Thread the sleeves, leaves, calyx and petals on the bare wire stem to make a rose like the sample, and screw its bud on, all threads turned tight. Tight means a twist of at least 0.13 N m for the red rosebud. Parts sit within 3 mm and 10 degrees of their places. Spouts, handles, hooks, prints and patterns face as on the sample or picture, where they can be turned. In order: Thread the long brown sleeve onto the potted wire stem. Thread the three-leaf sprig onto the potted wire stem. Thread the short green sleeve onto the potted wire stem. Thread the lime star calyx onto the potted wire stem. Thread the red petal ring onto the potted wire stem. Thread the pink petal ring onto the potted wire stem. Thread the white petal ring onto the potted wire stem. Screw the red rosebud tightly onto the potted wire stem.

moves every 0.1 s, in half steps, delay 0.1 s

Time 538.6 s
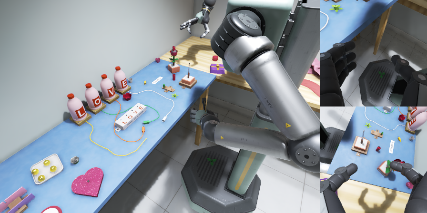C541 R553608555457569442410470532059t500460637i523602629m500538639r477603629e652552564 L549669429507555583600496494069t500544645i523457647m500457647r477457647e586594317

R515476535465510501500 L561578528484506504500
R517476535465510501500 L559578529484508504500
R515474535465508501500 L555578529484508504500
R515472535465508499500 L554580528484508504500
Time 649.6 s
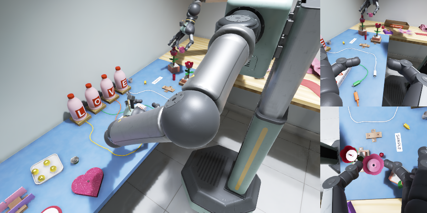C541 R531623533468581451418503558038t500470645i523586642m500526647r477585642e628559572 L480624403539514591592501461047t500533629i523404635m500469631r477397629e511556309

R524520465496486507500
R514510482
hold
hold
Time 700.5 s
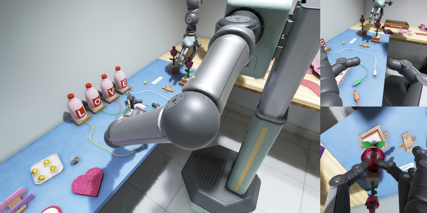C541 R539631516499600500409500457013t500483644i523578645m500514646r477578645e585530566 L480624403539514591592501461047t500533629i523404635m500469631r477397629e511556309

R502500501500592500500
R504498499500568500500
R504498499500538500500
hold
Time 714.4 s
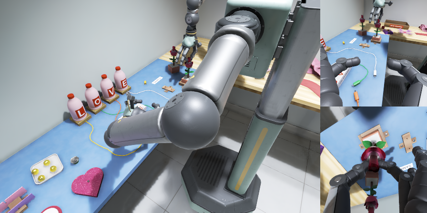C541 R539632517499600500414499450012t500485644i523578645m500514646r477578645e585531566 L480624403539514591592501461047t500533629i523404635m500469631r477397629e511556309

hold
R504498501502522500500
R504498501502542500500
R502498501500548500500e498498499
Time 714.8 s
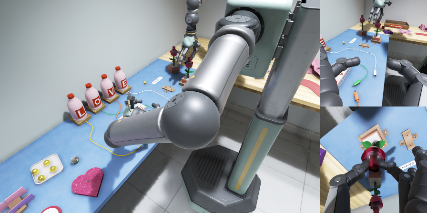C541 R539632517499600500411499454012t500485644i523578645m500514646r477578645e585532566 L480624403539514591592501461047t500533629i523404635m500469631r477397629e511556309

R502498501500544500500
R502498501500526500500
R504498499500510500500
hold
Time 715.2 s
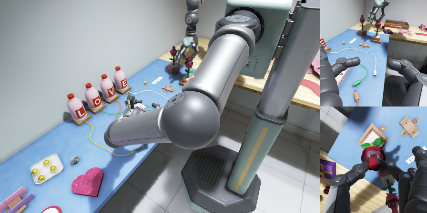C541 R539632517500600501401500485012t500485644i523578645m500514646r477578645e585532566 L480624403539514591592501461047t500533629i523404635m500469631r477397629e511556309

hold
R502496501
hold
Rt500514494m500478490
Rt500501500m500499500
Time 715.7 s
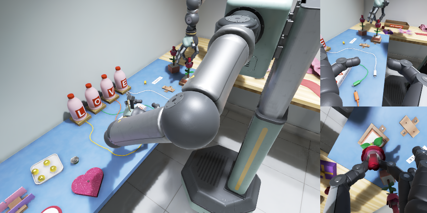C541 R539632517500600501401500486011t500485644i523578645m500514646r477578645e585532566 L480624403539514591592501461047t500533629i523404635m500469631r477397629e511556309

R502498500500498500500t500499500m500501500
hold
R502498501500486500500t500499499m500500499
R502498501500464500500
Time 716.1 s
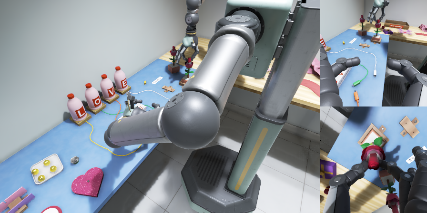C541 R539632517500600501401500485016t500483645i523578645m500516647r477578645e585532566 L480624403539514591592501461047t500533629i523404635m500469631r477397629e511556309

R504498501500436500500t500497500m500503500
R504500499500408500500t500497500m500503500e500492498
R504500499500394500500t500498500
R502498501500388500500i500503499r500503499
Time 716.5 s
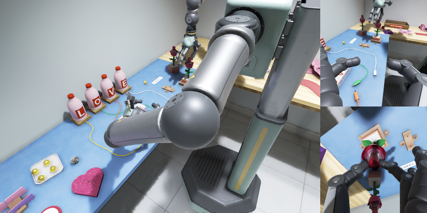C541 R539632517500600501418500443020t500481644i523578645m500518646r477578645e585531566 L480624403539514591592501461047t500533629i523404635m500469631r477397629e511556309

R502498501500388500500i500507497r500507497e497492497
R502500501500388500500
R502500501500388500500e497490497
R504500501500392500500
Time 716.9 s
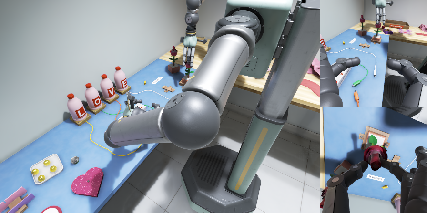C541 R539631517500600500487500401023t500480644i523583643m500520646r477583643e585529566 L480624403539514591592501461047t500533629i523404635m500469631r477397629e511556309

R504498501500404502500i500501499r500501499
R502498501500424502500e497494495
R502498501500454500500m500498499
R502498500500480500500
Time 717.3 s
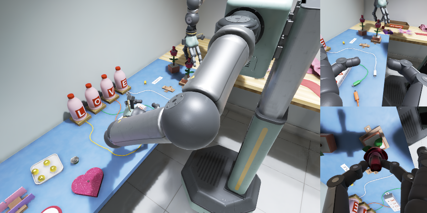C541 R539631517499600500554501416023t500480644i523585642m500520646r477584642e585528565 L480624403539514591592501461047t500533629i523404635m500469631r477397629e511556309

R502500500
hold
Rm500499500
R504498499t500502501i500517488m500501501r500518488
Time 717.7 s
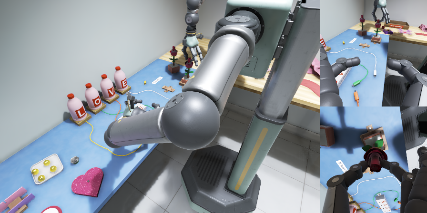C541 R539632517499600500561501421022t500480644i523585642m500520646r477585642e584528565 L480624403539514591592501461047t500533629i523404635m500469631r477397629e511556309

R503498497t500503501m500502501
R503500497500502500500i500515489
R503500497t500505500m500501500
R504498499500502500500t500505500
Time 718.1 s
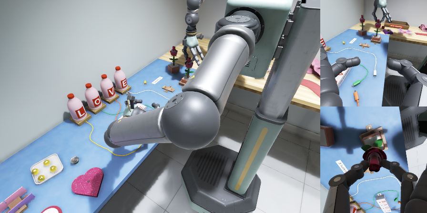C541 R539632516500600500561501421021t500482645i523602630m500521647r477601630e584528565 L480624403539514591592501461047t500533629i523404635m500469631r477397629e511556309

Rt500503499m500496499
R504500501500502500500t500511496i500498502m500482494r500497502
Rt500520490i500495505m500468485r500495505
R502498500500512500500t500527485i500492506m500461477r500494505
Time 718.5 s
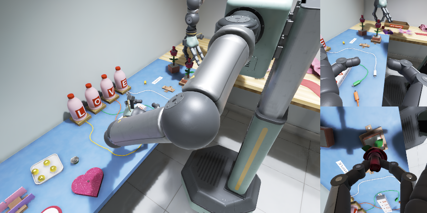C541 R539632516500600500560501420014t500486645i523602630m500517646r477601631e584528565 L480624403539514591592501461047t500533629i523404635m500469631r477397629e511556309

R502498501500528500500t500526485i500493506r500494505
R502498501500540502500t500527485i500494505m500462477r500494505
R502498500500542502500i500493505r500493505
R502498500500534500500r500493505
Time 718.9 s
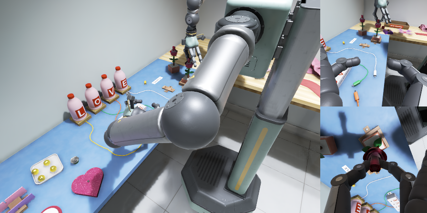C541 R539632516499600501541501409012t500487644i523594636m500516645r477594636e584528565 L480624403539514591592501461047t500533629i523404635m500469631r477397629e511556309

R502498501500518500500e497494497
Ri500495503r500495503
Ri500495503r500497502
hold
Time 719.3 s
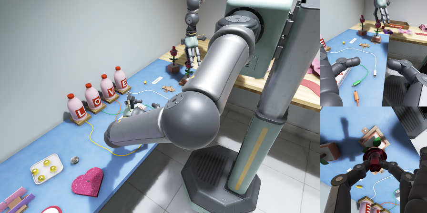C541 R539632516500600501531501405012t500487644i523588641m500516645r477587641e584528565 L480624403539514591592501461047t500533629i523404635m500469631r477397629e511556309

R504498499500512500500i500496502r500498501
R504498499500532500500
R502498500500546500500
R502498501500548502500i500497501r500499501
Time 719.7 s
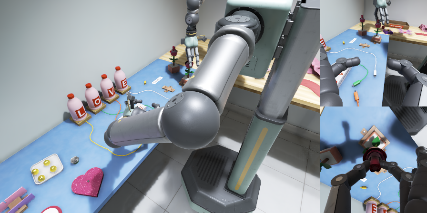C541 R539632516500600501517501401012t500487644i523583643m500516645r477585642e584528565 L480624403539514591592501461047t500533629i523404635m500469631r477397629e511556309

R502498501500536502500
hold
Ri500497501r500503498
hold
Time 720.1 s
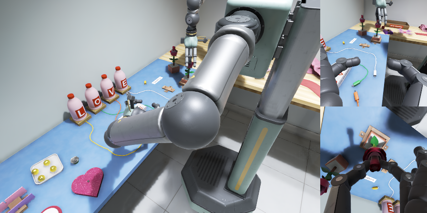C541 R539632516499600501497501400012t500487644i523580644m500517645r477584643e584529565 L480624403539514591592501461047t500533629i523404635m500469631r477397629e511556309

hold
hold
hold
Rt500514494m500479491r500502499
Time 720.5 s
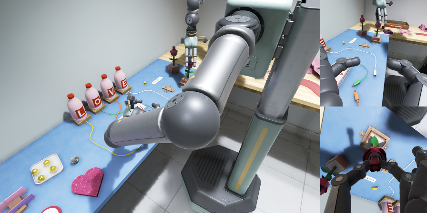C541 R539632516499600501497501400012t500487644i523578645m500517645r477585642e584529565 L480624403539514591592501461047t500533629i523404635m500469631r477397629e511556309

Rt500499500m500499500r500501500
R502498500500500500500m500501500
R504498499
R504498499500502500500t500500499
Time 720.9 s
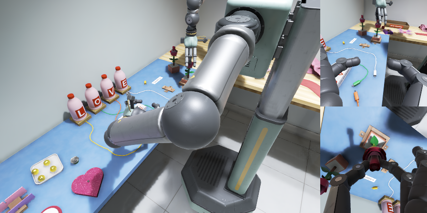C541 R539631516499600501498501400016t500484645i523578645m500519646r477585642e584529565 L480624403539514591592501461047t500533629i523404635m500469631r477397629e511556309

R504494499t500499500i500502499m500501500r500502499
R504484499500502500500t500495500i500503499m500504500r500503498
R504472501t500488500i500512494m500509500r500507495
R501454504t500485500i500514492m500510501r500512491
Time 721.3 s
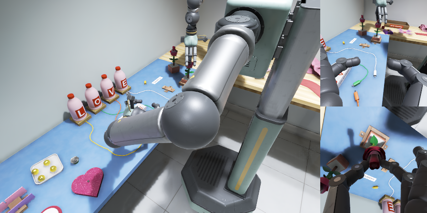C541 R539629516500600501496501400021t500482645i523580644m500521646r477586642e584528565 L480624403539514591592501461047t500533629i523404635m500469631r477397629e511556309

R495436505t500490500i500514492m500507500r500509493e519460493
R487430507i500513491m500502500r500510492e515448486
R482434509i500510492r500508494e511442479
R483450506i500506495e506454482
